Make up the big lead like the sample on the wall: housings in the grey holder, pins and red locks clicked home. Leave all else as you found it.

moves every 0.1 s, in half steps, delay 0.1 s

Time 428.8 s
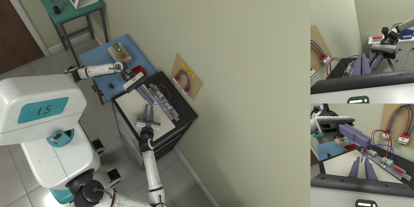C564 R511769375506535594598515488021e521749238 L516749369568523431429500430003e400761416

R501506515
R499502508
hold
R500500500
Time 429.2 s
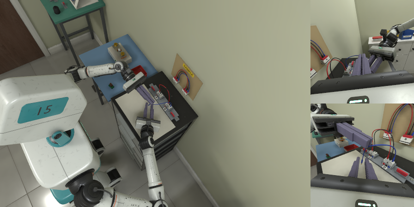C564 R512770378506534594598515488021e521751241 L516749369568523431429500430003e400761416

R500500500500500500479
hold
hold
hold
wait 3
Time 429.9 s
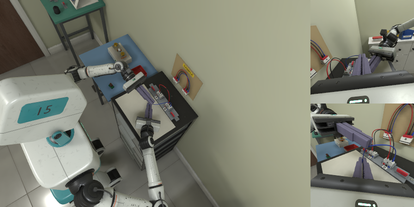C564 R512770378506534594598515488004e521751241 L516749369568523431429500430003e400761416

hold
L500500500500500500511
hold
hold
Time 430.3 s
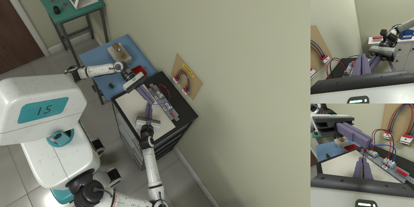C564 R512770378506534594598515489004e521751241 L516749369568523431429500430003e400761416

hold
L499496502
L496488505
L489482515
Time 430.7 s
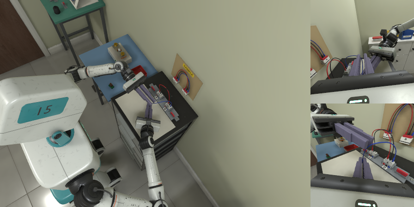C564 R512770378506534594598515489004e521751241 L516749370568523431429500430014e400761416

R502500501 L479482525
R511496506497500497500 L470496536
R524490512491502495500e519470519 L460518548
R536484520487504494500e526456531 L460530552500494500500
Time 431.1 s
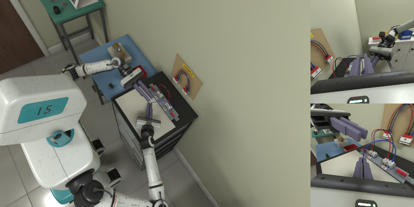C564 R513770379506535594598514488004e522750242 L511746375569523431429500430014e396759418

R550478526485504489500e527446540 L468532549499486502500
R558476529481504488500 L478530541501480503500
R554480534482506490500 L488526538503474505500
R542486539488504492500 L493522536504470508500
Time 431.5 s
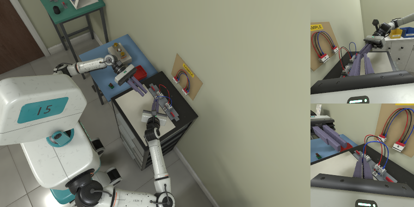C564 R523766384511545589599505485004e527739250 L504753386575524438436500423014e383760418

R528496543494502494500 L494522534505468506500e451488501
R517502539497502497500 L494522534503468505500
R510506535 L493522536503468505500
R507506525 L494522534503468505500
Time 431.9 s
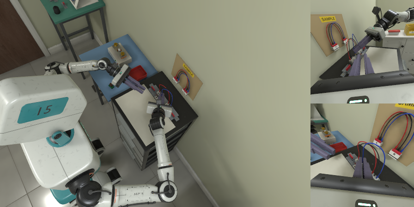C564 R530764393515550585598500482004e528735261 L503758393586529458456499410014e372757419

R503504516 L494520532503470505500
R500502506 L493514527503476505500
R499502502 L494510519501482504500
L496506511499488502500
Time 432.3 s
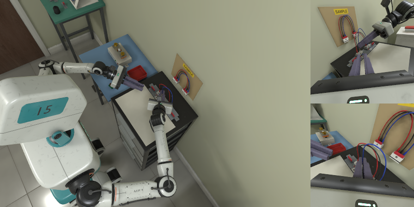C564 R531765397516550585598500482004e528735265 L501762400592533478477500403014e366753419

hold
L501502503
hold
L500500500
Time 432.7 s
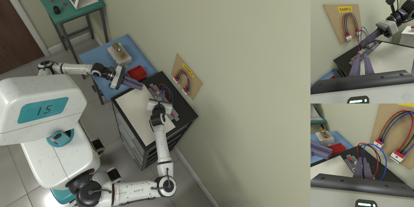C564 R531765397516550585598500482004e528735265 L501763402592534483482500402014e365754419

R500502500
R500504500
R500508500
R500512500
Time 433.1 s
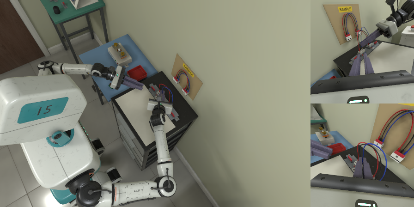C564 R531766397516550585598500482004e528735265 L501763402592534483482500402014e365754419

R500516500
R500518500497500501500
R501518498
R501520498
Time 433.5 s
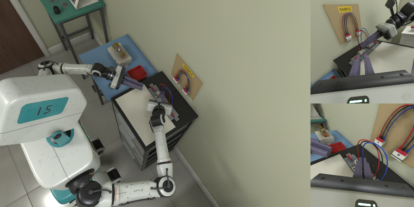C564 R531768397515550585598500482004e527737265 L501763402592534483482500402014e365754419

R501520498496500501500
hold
hold
R499520496
R499522496493502502500e501494503
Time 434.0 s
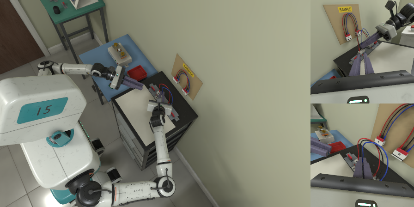C564 R531769397515549586598500482004e527738265 L501763402592534483482500402014e365754419

R499524496
R499528496491500501500
R499530496
R499530496
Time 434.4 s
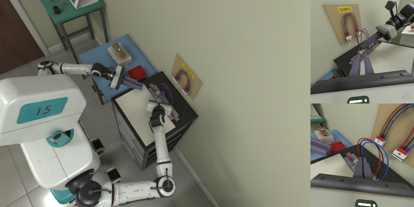C564 R531769397516550585598500482004e527737265 L501763402593534483482500402014e365754419

R500532494
R500534494491500503500
R500536494
R499536496
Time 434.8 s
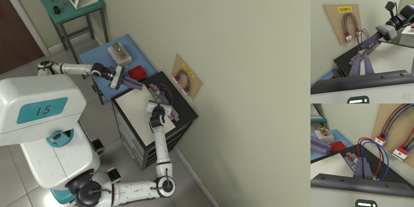C564 R531770397515549586598500483004e527737265 L501763402593534483482500402014e365754419

R500536494489502503500
R500538494
hold
hold
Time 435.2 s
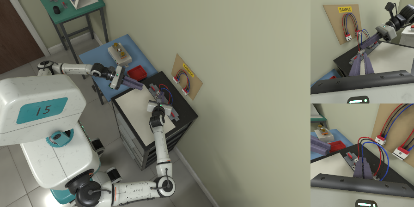C564 R531770397516550585598499482004e527737265 L501763402593534483482500402014e365754419

hold
R501532496
R501526496492500504500
R501518496495500503500
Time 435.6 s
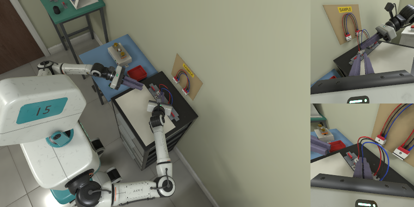C564 R531770397515550585598500482004e527737265 L501763402593534483482500402014e365754419

R501510498497502501500
R501504498500502500500
R502500501500500500510
hold
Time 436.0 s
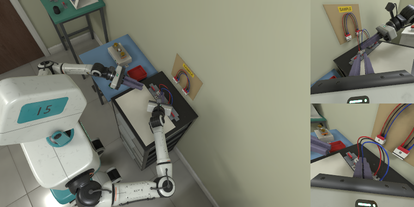C564 R531770397516549586598500482004e527738264 L501763402592534483482500402014e365754419

R500500500
hold
R501498498 L500500500500500500505
R499496491 L502502501501496504500
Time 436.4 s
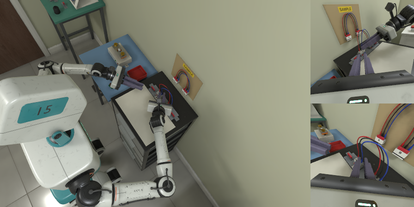C564 R531771397515550585598500482014e527738264 L501763402592534483482500402014e365754419

R498494480500502500507 L506502502499492508510
R500494466497508503500 L508502501498484512500
R503492459492514504506 L510502501496478518505
R508492456489520507500 L511502506495474522500
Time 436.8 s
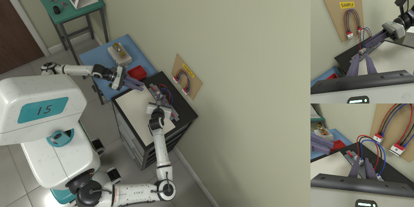C564 R531769391518552584598501478027e528738261 L502763402591541491491498400029e368757418

R512492456487526508505e505486491 L511504506495472522505
R516494455484530510500e506480502 L511502506495472522500
R516494455484532510506 L511502506495472523505
R516492457484532510500 L511502506495472523500
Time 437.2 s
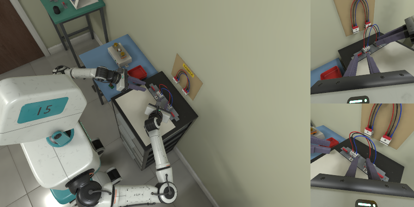C564 R533767381531561573591504458038e528735259 L505763403583555507512494401039e383762417

R515492454484532510505 L510504503495472522505
R515494454484530510500 L507504504495472522500
R513494454484530510506 L508502502495474523505
R513494454484532510500 L508502502495474523500e578466500
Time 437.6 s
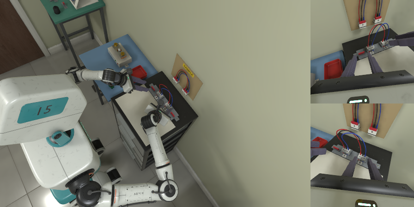C564 R536766372540570559580505440043e529732261 L507764404572567520532494405044e401761415

R514494456484532510500 L508502502497474524500e570454505
R514498462484528510500 L510506503496476520500e560454502
R513504471487524508500 L514512502496478518500e548460501
R516518488490516505500 L519522506498486512500e531468501
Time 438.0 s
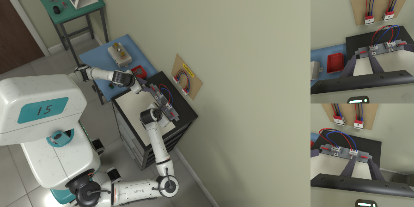C564 R540765362546580538562502421049e529728265 L509765405553579530552498415049e417753415

R519526506495508503500 L523528507498492506500e515478505
R515526513 L521528507e505486506
R509520511500502500500 L516520503e501490504
R504512508 L508508501
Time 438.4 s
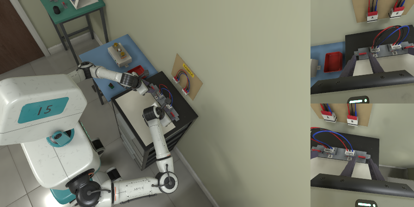C564 R543769362547582533557500418049e529729269 L513770406547582533557500418049e422747416

hold
hold
hold
R502504501 L501506503
R505510504 L505512504e498492506
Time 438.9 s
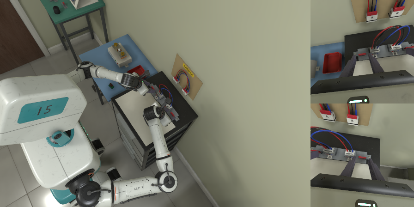C564 R543771363547582533557500418049e528729270 L514771406547582532557500418049e422747416

R508518507 L509518505e498488508
R510522507 L508520507e496492505
R508522507 L506520506
R505518504 L505518504
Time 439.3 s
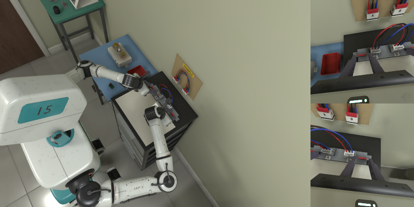C564 R545774364547582533557500418049e528731270 L515774407547582532557500418049e421745417

R503512503 L504514501
R502508501 L502508501
hold
hold
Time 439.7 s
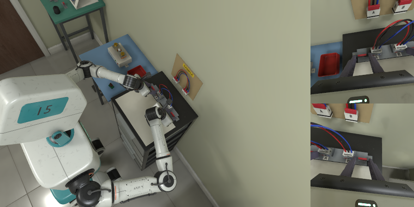C564 R546777365547582533557500418049e528732270 L516777408547582532557500418049e420746417

R500500500500500500475 L500504500499500502475
hold
hold
hold
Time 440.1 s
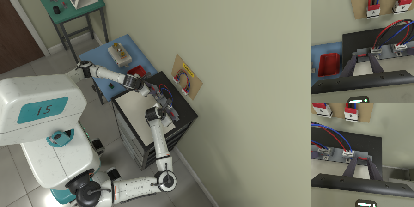C564 R546777365547582533557500418033e528732270 L516777408547582532556500417043e421746417

hold
hold
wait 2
R500494500 L499496502
R500486500 L499490502
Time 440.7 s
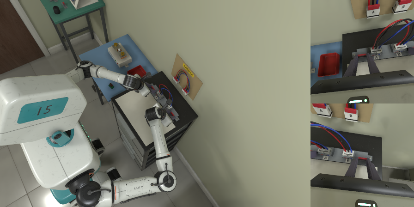C564 R546777365547582533557500418033e528732270 L516778408547582532556500417033e421746417

R496474501 L497480503
R489466503 L492472506
R479470514 L484472512
R471478526 L481476513
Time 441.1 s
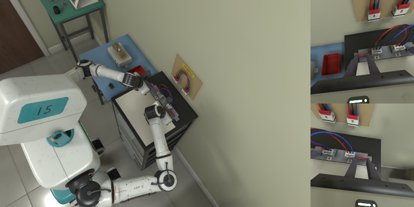C564 R544771366547582533557500418033e528730271 L515773409547582532557500418033e421744418

R471488539 L483484514
R475496545 L487490508
R487502540 L492494504
R499504529501498498500
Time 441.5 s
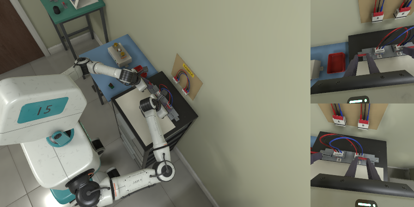C564 R538769374547582532556500417033e526728280 L512770411547582532557500418033e418743420

R503504518
R503504509500500500500
hold
hold
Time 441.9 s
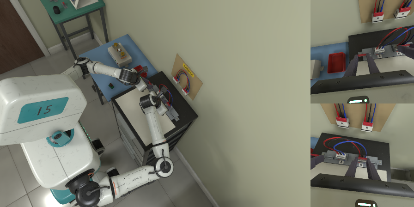C564 R539770378547582532557500418033e524728284 L512770411547582532557500418033e418743420

hold
R500504500
R500506500
R500512500
R500516500
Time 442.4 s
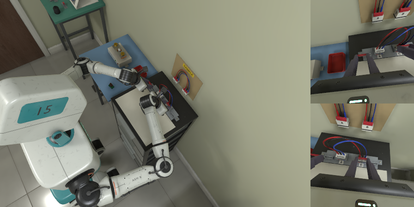C564 R539771378547582532557500418033e524729284 L512770411547582532557500418033e418743420

R500516500
R500512500
hold
hold
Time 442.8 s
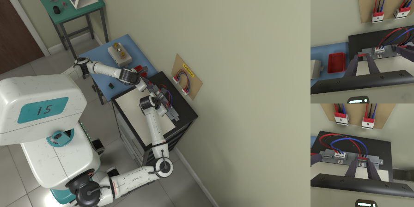C564 R539774378547582533557500418033e524730284 L512770411547582532557500418033e418743420

R500508500
R500512500499500502500
R500518500497500503500
R499526497496500505500
R499530497 L501502503
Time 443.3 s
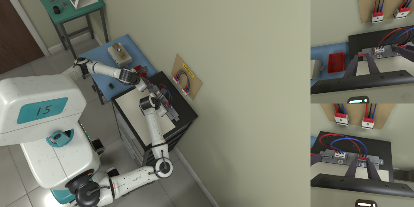C564 R539774378548581533557500418033e524730284 L511769411547582532557500418033e418743420

R499536497494500506500
hold
hold
R498536499
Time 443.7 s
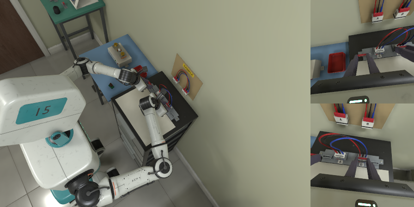C564 R539774378548581533556500417033e524731284 L511769411547582532557500418033e418743420

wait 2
R498532499
R498526499496498507500
R500518500496498505500
R500508500497500503500
R500504500499500502500
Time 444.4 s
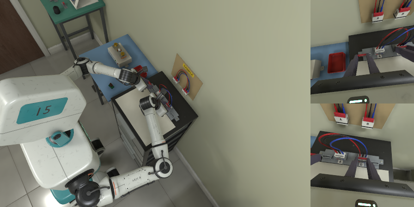C564 R539774378547582533557500418033e524731284 L511770411547582532557500418033e418743420

R500500500500500500513
hold
hold
hold
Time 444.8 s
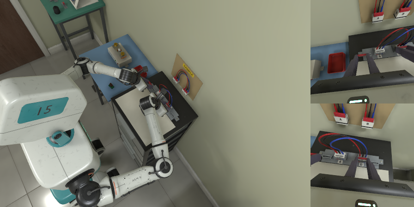C564 R539774378548582532556500417033e524730284 L512770411547582532557500418033e418743420

R498498499
R493492496
R487484489500498500518 L501500498
R479476479500496500500 L507500490
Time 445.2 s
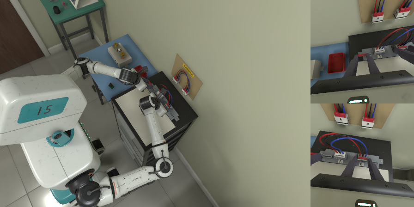C564 R538773377547582532556500417046e524730283 L512770411547582532557500418033e418743420

R474470464500494500525 L515500480
R479468447501486498500 L524500464
R486468433503476499531e525486416 L532498451e542490480
R494470420503470499500 L537500449e547486477
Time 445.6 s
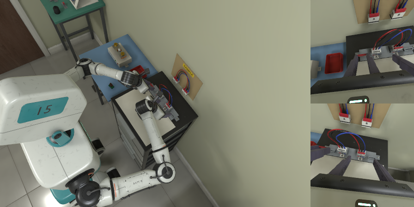C564 R533767370546581536562500421089e527728276 L515770407547582532556500417033e422743418

R496472415503466499518 L539500456e543484478
R497476417503466499500 L536502474e531488482
R498478422501468498500 L530504486501500498500e521492488
R498482441501476498500 L518506495
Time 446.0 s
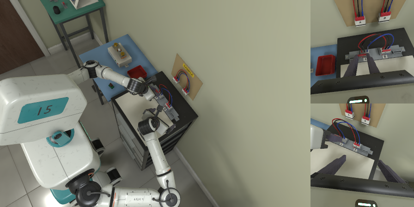C564 R532761352537579548579501438128e530726250 L523769397547582532557500418033e431739413

R499488462501484498500 L509502499
R499496483 L504502501
R499500496
hold
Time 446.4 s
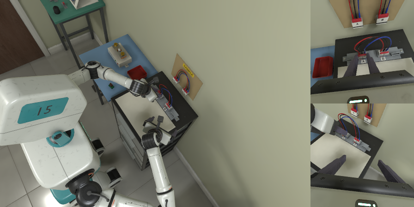C564 R532758342532579553586499449128e528725236 L526770397547582533557500418033e433739412

hold
L499502502
L499506502
L500512500
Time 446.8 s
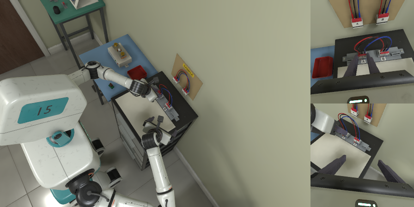C564 R531758342532579553586500449128e528725237 L526771397547582533557500418033e433739412

L500516500
L498520499499500502500
L498524499
hold
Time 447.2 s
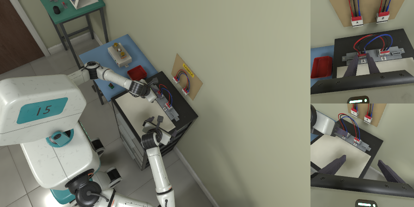C564 R531758342532579553586499449128e528725237 L525773397547582533557500418033e432740412

hold
L500508500
L500512500497500501500
L498518499497500503500
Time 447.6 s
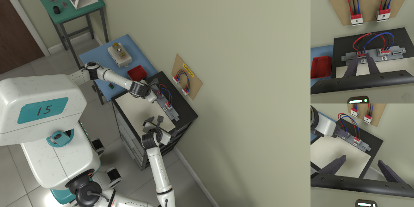C564 R531758342532579553586500449128e528725237 L526774397548582533557500418033e432741412

L498526499496500505500
L498530499496500507500
L498536499
hold
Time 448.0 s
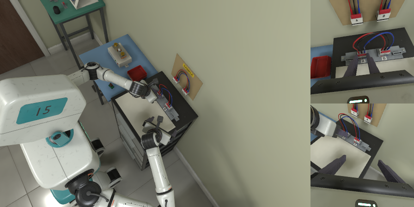C564 R531757342532579553586499449128e528725237 L526774397548582532557499418033e432741412

L498536499495500509500
hold
hold
L498530499496500507500
L498526499
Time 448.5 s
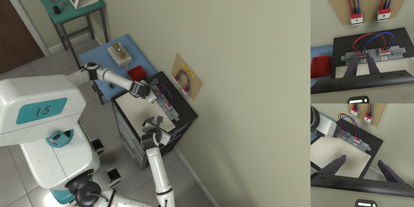C564 R531758342532579553586499449128e528725237 L526774397547582533557500418033e432741412

L497518501498500506500
L497508501499500504500
L499504502499500502500
L500500500499500502513
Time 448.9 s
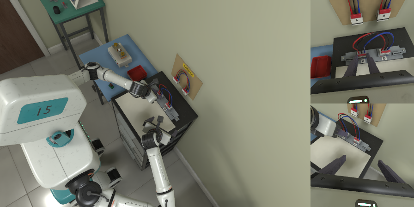C564 R531758342532579553586500449128e528725237 L526774397547582533557500418033e432741412

hold
hold
hold
hold
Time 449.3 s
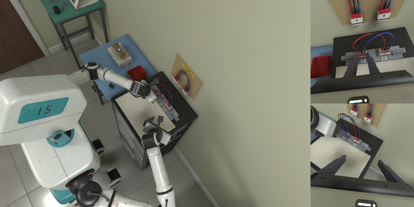C564 R532758342532579553586500449128e528725237 L526774397547582532557500418036e432741412

hold
L498498499
L493492496
L486486491501502498518
L473476487501504498500
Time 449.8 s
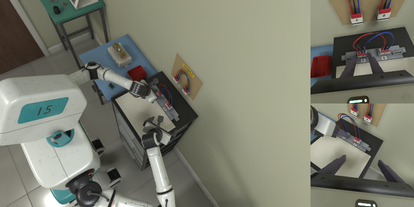C564 R532758342532579553586500449128e528725237 L525773396547582532557500418046e432740412

L457468489500506500540e478484522
L444466499500514500540e454482538
L432470510501524498540
L422472519501530496538
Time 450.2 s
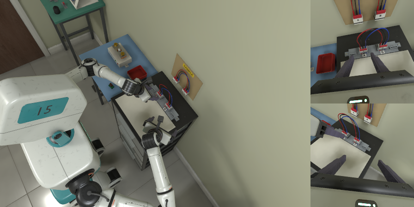C564 R532758342532579553586500449128e528725236 L516767395550582530552500414077e426738417

L419472525501534496540
L421474525503534499540
L427476525503532499530
L444482518501524498500
